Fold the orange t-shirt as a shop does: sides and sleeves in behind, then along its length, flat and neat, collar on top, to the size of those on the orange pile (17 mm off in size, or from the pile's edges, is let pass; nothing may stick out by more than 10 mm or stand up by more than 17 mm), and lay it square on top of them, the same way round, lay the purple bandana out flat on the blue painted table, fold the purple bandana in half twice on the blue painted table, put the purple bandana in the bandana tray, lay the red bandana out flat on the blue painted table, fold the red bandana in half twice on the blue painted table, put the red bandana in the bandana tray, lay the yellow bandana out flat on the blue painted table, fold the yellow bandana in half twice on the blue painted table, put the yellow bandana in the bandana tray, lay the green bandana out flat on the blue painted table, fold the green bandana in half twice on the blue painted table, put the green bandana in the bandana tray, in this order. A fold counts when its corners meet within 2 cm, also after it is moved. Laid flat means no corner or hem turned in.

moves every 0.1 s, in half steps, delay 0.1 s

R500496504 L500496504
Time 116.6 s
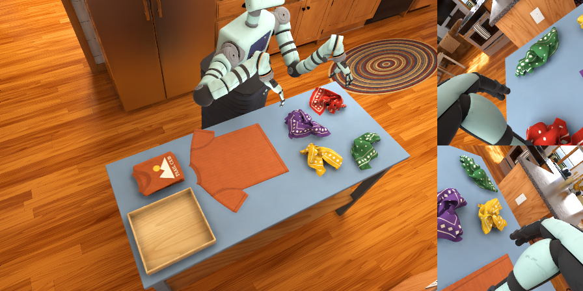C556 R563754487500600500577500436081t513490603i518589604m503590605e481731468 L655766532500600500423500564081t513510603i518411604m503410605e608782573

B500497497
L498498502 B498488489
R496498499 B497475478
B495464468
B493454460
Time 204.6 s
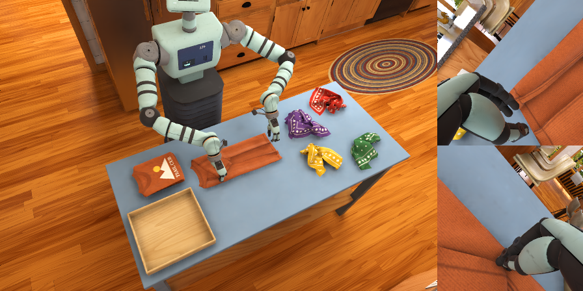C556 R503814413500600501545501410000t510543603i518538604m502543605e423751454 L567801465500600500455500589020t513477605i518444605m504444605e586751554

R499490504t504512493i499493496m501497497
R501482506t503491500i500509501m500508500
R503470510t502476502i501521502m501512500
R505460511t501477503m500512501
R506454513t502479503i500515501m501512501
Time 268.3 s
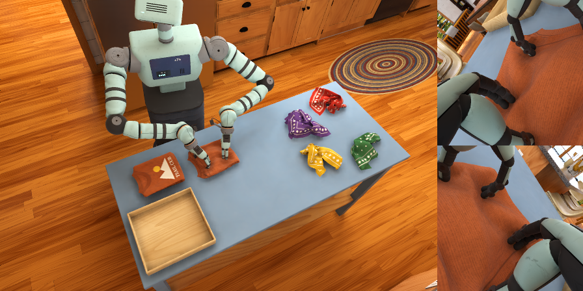C556 R480815435501600499578498438071t513496604i517579605m503580605e389752442 L507814449500600497497503600047t513490605i518431606m503430606e559767527

Rt500517501i500492501m500494500 Li500501500
Rm500494500 Lt500500499
Rt500508500i500495500
Rm500497500
Ri500498499m500497500 Lt500499500
Rm500496500 Lm500502500
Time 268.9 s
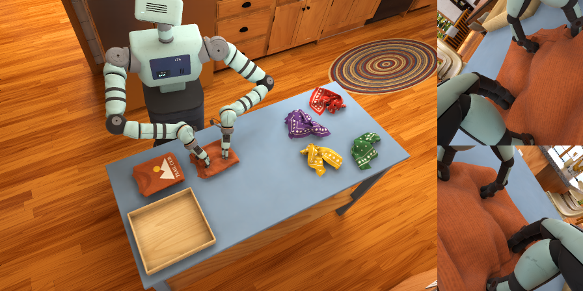C556 R480815435501600499578498438048t513511605i517570606m504573605e389752442 L507814449500600497497503600047t513491604i518431606m503430606e559767527

hold
Ri500499500m500497500
hold
Rt500500499
hold
hold
Ri500499500m500499500
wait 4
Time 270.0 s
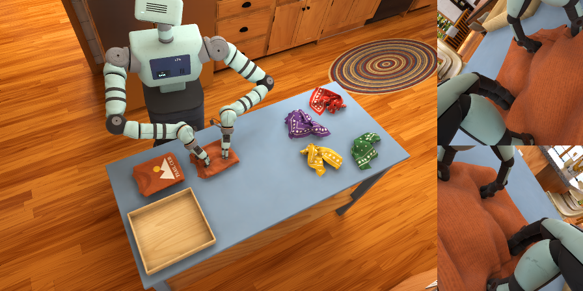C556 R480815435501600499578498438045t513510604i517569605m504568605e389752442 L507814449500600496497504600046t513490604i518431606m503431606e559767527

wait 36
Rt500498501i500502501m500503501 Lt500502501i500498500m500498500
Rt500489501i500511501m500512501 Lt500511501i500490501m500489501
Rt500482500i500516500m500519500 Lt500517500i500482499m500481500
Rt500482498i500517498m500519499 Lt500519498m500481499
Rt500485497i501514497 Lt500517496i500487497m500484498
Rt501489497m500508500 Lt501514496i500490497m500489498
Ri500503499m500505499 Lt501510496i501492497
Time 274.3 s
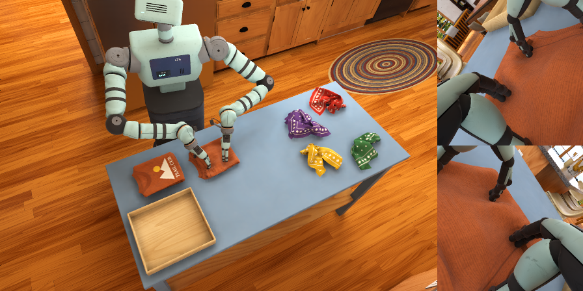C556 R480815435501600499578498438081t512492604i517587605m504587605e389752442 L507814449500600497497503600081t512507604i517414605m503412605e559767527

Rt501496498i500499500 Lt501507497
Rt500499499
Rt500504501m500502500 Lt500501500i500500499m501500500
Rt500505502m500501500 Lt500499501i500503502m500501500
R498500502 Lt500497501i500504502m500502500
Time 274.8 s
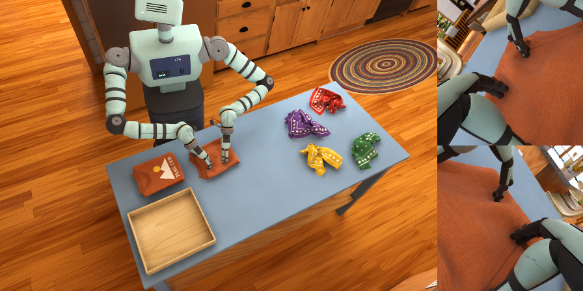C556 R480815435501600499578498438081t513485601i518589604m504591605e389752442 L507815449500600497497503600081t513516601i518407602m503406604e559767527

R498502502m500499500 L498500500t500497501
R498502500 Lt500496502m500502501
R498502500 Lt500496501i500501500m500502501
R498502502m500499501 Lt500495502m500503501
R498502502t499501500 L498500502t500495502
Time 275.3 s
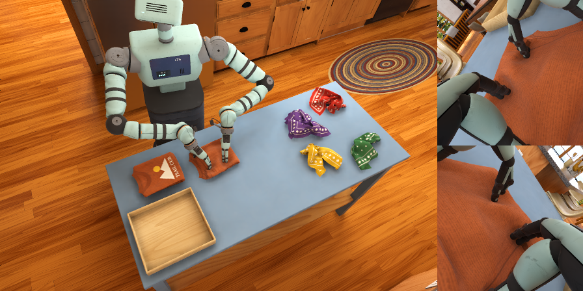C556 R480815435501600499578498438081t513489603i518589604m504591605e389752442 L507815449500600496497504600081t513514602i518412605m503408605e558768527

Rm500498501 Lt500495502i500497499
L498502500
Rt500502501 Lt500496501
R498502500m500497501 L500500500i500497499m500502500
Lt501495501
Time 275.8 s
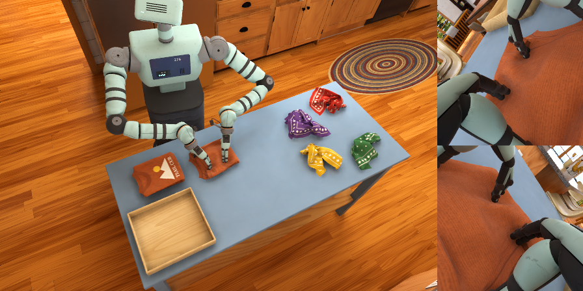C556 R480815435502600498578498438081t512489603i518589604m503591605e389752442 L507815449500600496497504600081t513512603i518411604m503410605e558768527

Rm500497501
Rm500497501 Lm500502501
hold
Rm500496501 Li500501500
L498502500
Rt501502500 Lt500496501
hold
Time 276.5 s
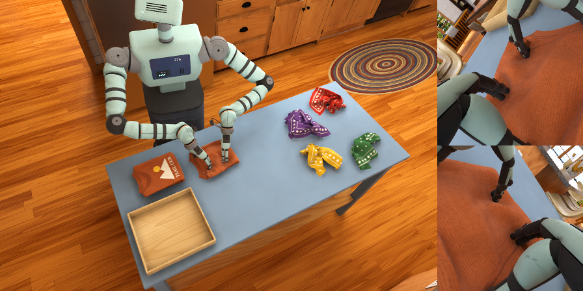C556 R480815435502600498578498438081t512489603i518589604m503591605e389752442 L507815449500600497497503600081t513510603i518410604m503411606e558768527

hold
Lt501495501i501501501
Rt501502500m500495500 Lm501501500
hold
Rt500502501 Li500502501
Rt500502501 Lm500501500
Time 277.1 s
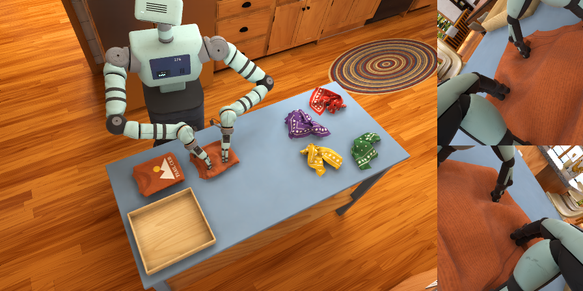C556 R480815435502600498578498438081t513492603i518589604m503589605e389752442 L507815449500600497497503600081t513507604i518410604m504410605e558768527

R498500500t500504501 Lt501499499
Rm501498501
hold
hold
Rt500500499i500499500m500498501
Ri500500501
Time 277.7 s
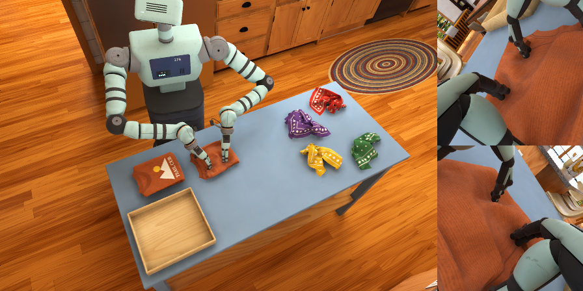C556 R480815435502600499578498438081t513494604i518589604m504589605e389752442 L507815449500600497497503600081t513507602i518411604m504410605e558768527

Rm500499501
Rt500501500
hold
Rt501501501
hold
Rm500500501
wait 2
Rm500500499
B495499500
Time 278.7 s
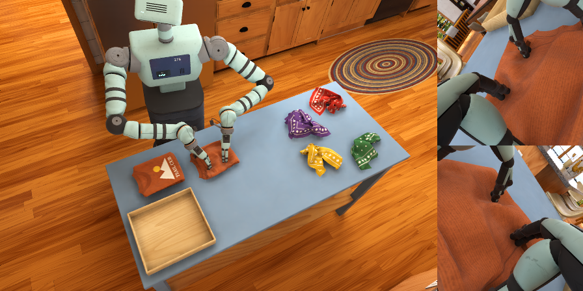C556 R480815435502600498578498438081t513494604i518589604m504589606e389752442 L507815449500600496497504600081t513507602i518411604m504410605e558768527

B483496500
Lm500501501 B468493500
B455491500
B448490500
Rm501496502 L495500511 B446489500
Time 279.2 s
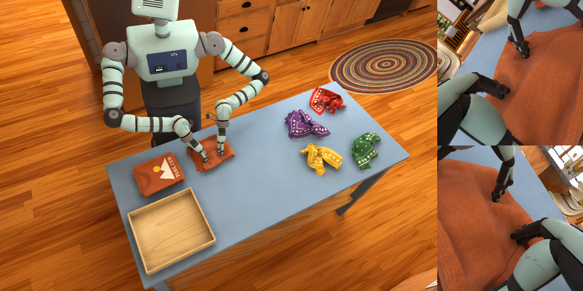C556 R473815449501600499578498438081t513495604i518590604m503592604e383752454 L500815463500600497497503600081t512505603i518411604m503409605e553767539

Lt502501500m500502500 B449489500
Li500501500 B457491501
B469494501
Rm500498500 B484497500
Rt500499500
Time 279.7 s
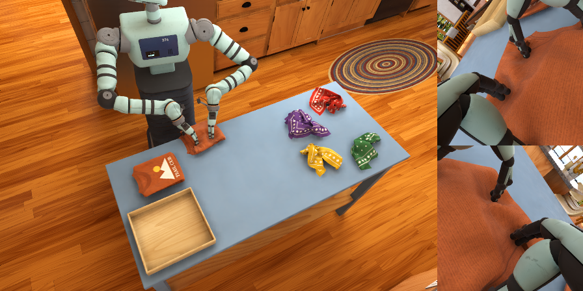C556 R462815471502600498578498438081t514495604i518589604m504589606e372752477 L489815485501600496497504600081t514507603i518412604m503411605e541768562

Rt499496500 Lt500502501
R501502496t499496500 Lt499503501
Rt499496499m499501500 Lt498502501
Rm499502500 Li500499500m499499500
Rm499502500 Lt498499500i500499499
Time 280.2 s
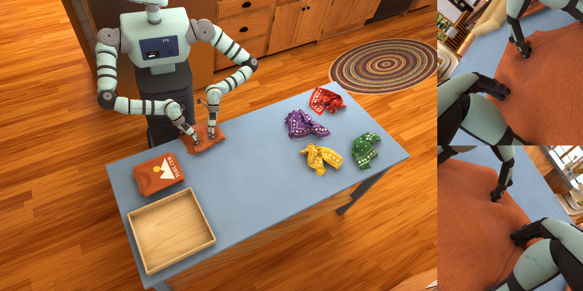C556 R462815471502600498578498438081t513490603i518589604m504588605e372752478 L490815484500600496497504600081t514511603i518412604m503411605e541768563

Lt498498500i500501500
hold
Rm499501500 Li500503501
R498498500500500500500 L498498500i500504501
Rt500501501 Lt499498500i500505501m500499500
Lt499498500i500506501
R498498502m499502500 Lt500497500i500506501m501499500
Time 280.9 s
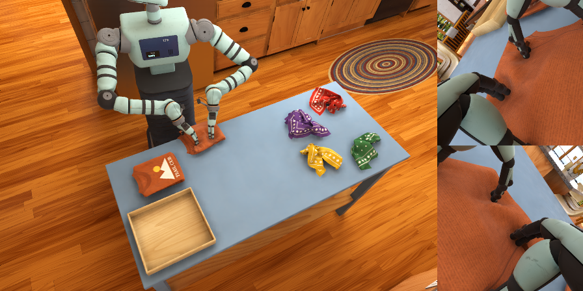C556 R462815471502600498578498438081t512489603i518589604m503589605e371752478 L490815484500600496497504600081t512510603i517414604m503411605e541768563

Li500506502
Lt500497501i500506502
Rm500501500 Lt500497501i500506502
Li500507501
Lt500497500i500506501
Lt500498500
Rm500501500
hold
hold
Rm501501500 Lt501499500
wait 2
Lm499499500
R500496500 L498498502
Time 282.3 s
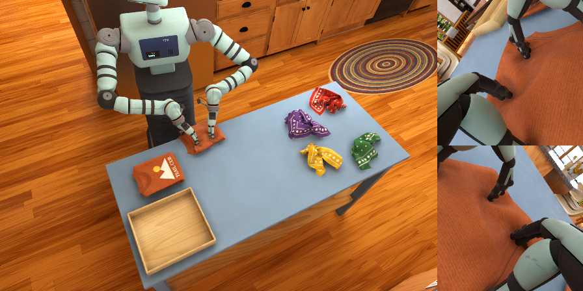C556 R462815471502600498578498438081t512490603i518589604m504590605e371752478 L490815484500600496497504600079t513507603i517420606m504411605e541768563

R500492500 L498494502
R498486502 L498486502
R498478502 L498478502m500499500
R498470502m499500500 L498472502t500502501
R498466502m499499500 L498468502t499504500i501492499m501500500
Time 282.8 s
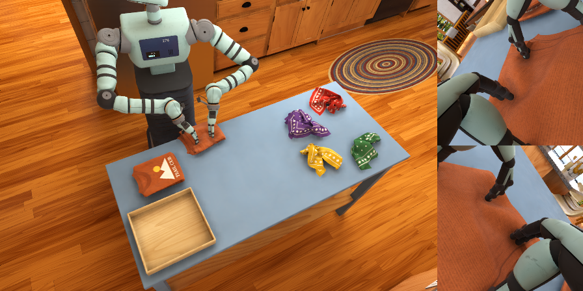C556 R462812471502600499578498438081t512490603i518589604m504591605e371751477 L490812484500600496497504600077t514506603i517423607m503410605e541767563

R498466502 L498464502i501489498
R498466500m500499500 L498464500i500489498m500501500
R496468500 L498466500
R498470502 L498470502
R498474502 L498476502
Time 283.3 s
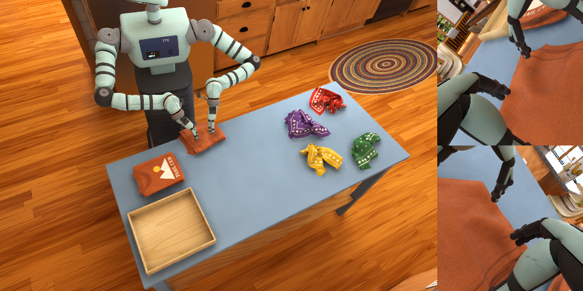C556 R462803471502600499578498438081t512490603i518589604m503590605e370746476 L490803484500600496497504600081t513510603i518412605m503410605e543762561

R498482502 L498482500
R498488500 L498488500
hold
hold
R498498502
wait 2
B498499506
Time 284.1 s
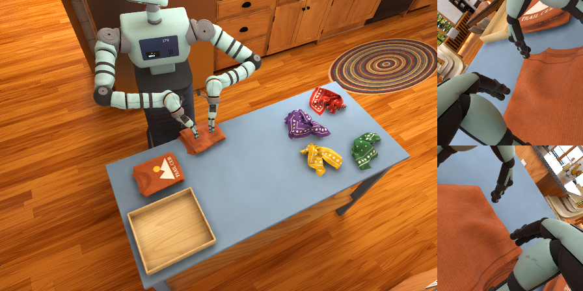C556 R462800471502600499578498438081t512490603i518589604m503590605e370743475 L490800484500600496497504600081t512510603i517411604m503410605e544760560

B492497521
B484495538
B479493550
B478492553
B481493546
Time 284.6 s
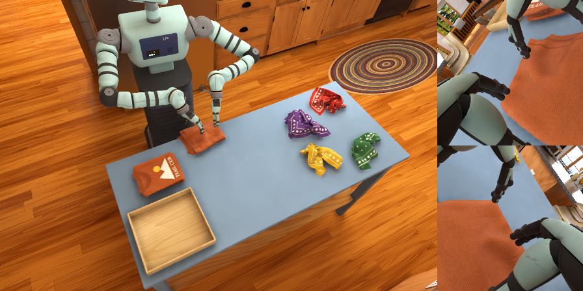C556 R470801481502600499584498446081t512490603i518589604m503590605e378743476 L496800497500600497487503599081t512510603i517411604m503410605e541760579

B487496531
B495498513
hold
hold
hold
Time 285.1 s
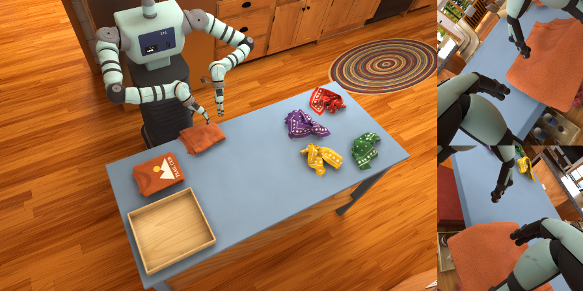C556 R475801492502600499589498455081t512490603i518589604m503590605e384744478 L499800510501600497477504597081t512510603i517411604m503410605e537761595

hold
hold
hold
hold
hold
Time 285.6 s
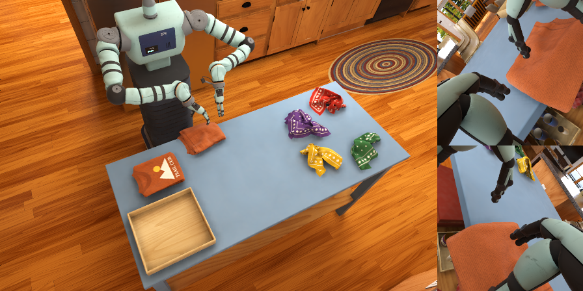C556 R475800492502600499589498455081t512490603i518589604m503590605e384743478 L499800511501600496477504597081t512510603i517411604m503410605e537760595

hold
hold
hold
hold
hold
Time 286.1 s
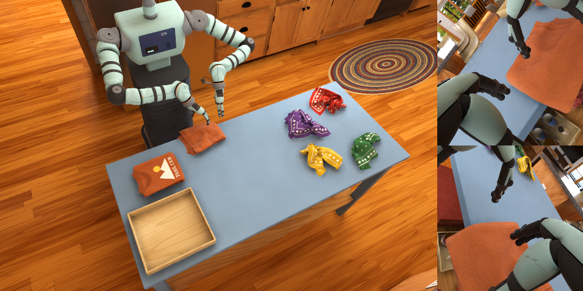C556 R475800492502600499589498455081t512490603i518589604m503590605e384743478 L499800510501600497477504597081t512510603i517411604m503410605e537760595

hold
hold
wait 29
B498501500
B490504500
B476510499
